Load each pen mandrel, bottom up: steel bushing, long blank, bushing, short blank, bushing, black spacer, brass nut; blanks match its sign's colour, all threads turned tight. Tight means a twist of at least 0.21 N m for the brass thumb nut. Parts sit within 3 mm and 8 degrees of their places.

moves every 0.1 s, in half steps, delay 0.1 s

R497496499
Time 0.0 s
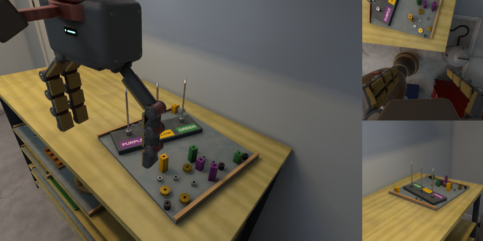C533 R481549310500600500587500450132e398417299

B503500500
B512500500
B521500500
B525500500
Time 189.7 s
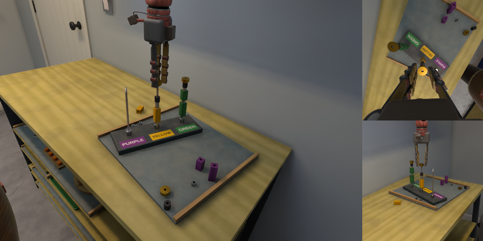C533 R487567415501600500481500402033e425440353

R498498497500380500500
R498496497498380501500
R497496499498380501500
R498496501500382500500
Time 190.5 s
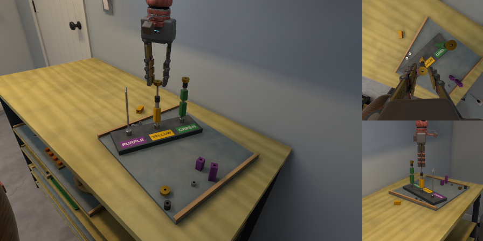C533 R487567415501600500600499491033e425440353

R499496498500380500500
R497496499500380500500
R497496499500382500500
R497498499500382500500
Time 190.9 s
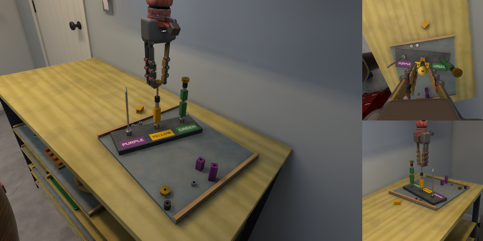C533 R487567415500600500573500569033e425440353

R499498498500380500500
R499496498500380500500
R499496498500380500500
R497496499500388500490
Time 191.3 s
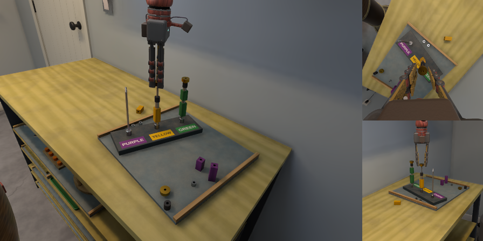C533 R487567415500600500498500600033e425440353

R497496499500422500500
R499496498500462500500
hold
R498498497500498500500
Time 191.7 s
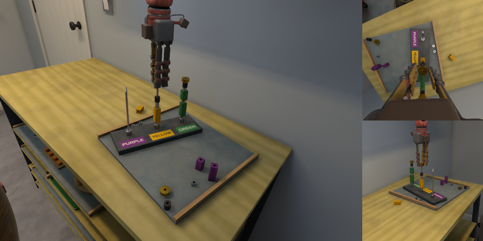C533 R487567415500600499445501583033e425440353

hold
hold
hold
R498496497500500500496
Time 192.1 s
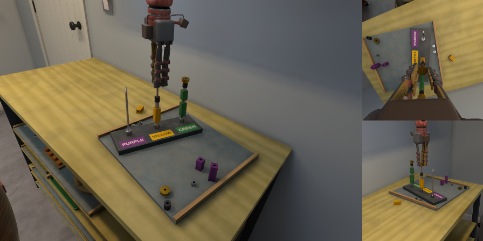C533 R487567415500600500444501583026e425440353

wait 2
R498496497500548500500
R498496497500594500500
R498496497500618500500
R498496497500620500500
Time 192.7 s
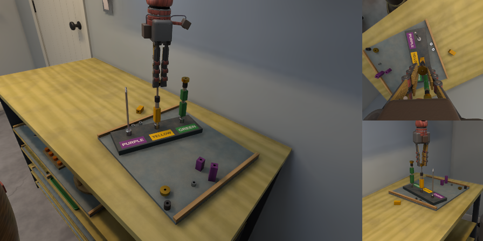C533 R487567415500600500471500596026e425440353

R498496497500622500500
R498496497500620500500
R496496497500620500500
R496498497500620500500
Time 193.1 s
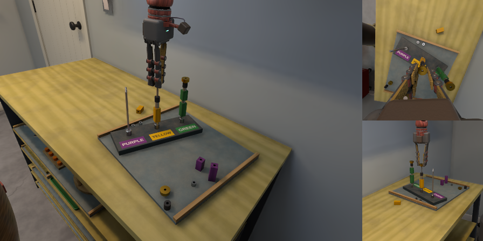C533 R487567415500600500552500585026e425440353

R496498497500620500500
R497498499500620500500
R497498499499620498500
R497498499499620498500
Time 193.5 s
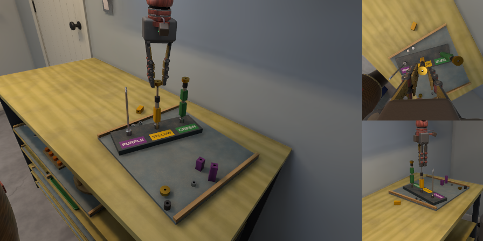C533 R487567415500600500598500518026e425440353

R497498499502618499500
R497498499502618499500
R499498498502620499500
R499498498500620500500
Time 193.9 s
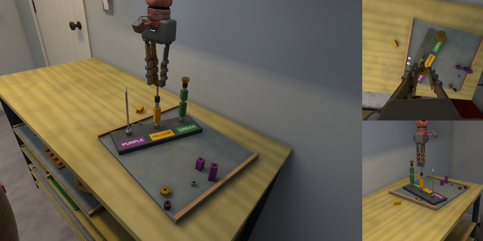C533 R487567415501600500580499440026e425440353

R499498498500620500500
R499498498500620500500
R499498498502620499500
R499498498499620498500
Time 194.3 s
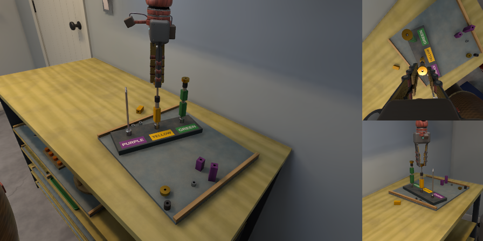C533 R487567415500600500508500400026e425440353

R499498498499620498500
R499498498500620500500
R501498497502620499500
R501498497502620499500
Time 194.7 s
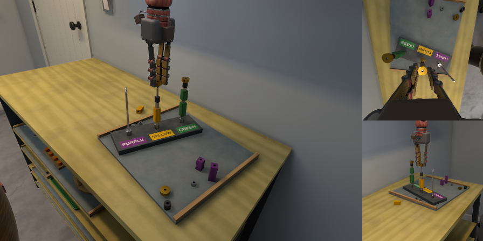C533 R487567415500600499432500427026e425440353

R501498497499618498500
R501498497499618498500
R501498497499620498500
R500498496501614497510
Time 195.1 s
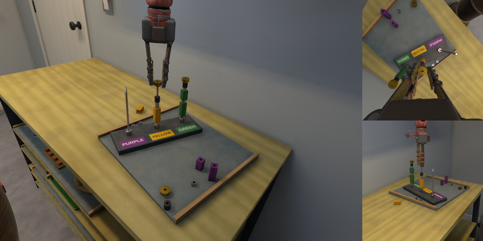C533 R487567415500600499400500501026e425440353

R500498496501578497507
R498498497500530500500
R498498497500466500500
R498498497500414500500
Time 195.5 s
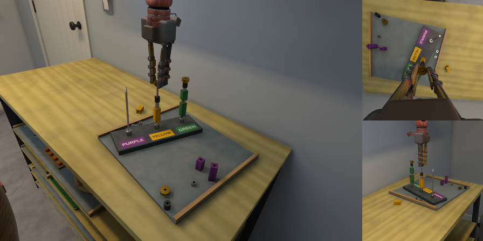C533 R487567415500600500416500554026e425440353

R499494498499386498500
R499494498499380498500
R497496499500380500500
R497498499500380500500
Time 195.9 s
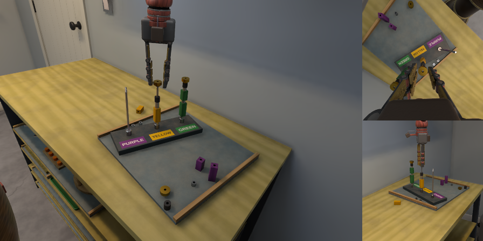C533 R487567415501600499401501488033e425440353

R499498498498380501500
R499496498498380501500
R499496498500380500500
R497496499500380500500
